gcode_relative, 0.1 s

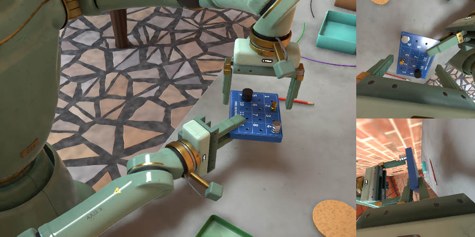R 635 139 100, 38 92 -1, -1 -1 -100, 15. L 655 185 140, -1 -2 -100, -92 -39 2, 110. Camera 807 -403 646, -35 63 -69, 88 48 -1

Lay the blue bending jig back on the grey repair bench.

T1 G91 G1 X0.0 Y0.0 Z0.0 A0.0 B0.0 C0.0 S0.4
T2 G91 G1 X-0.9 Y-0.1 Z-8.0 A0.4 B0.2 C-0.5 S110.0
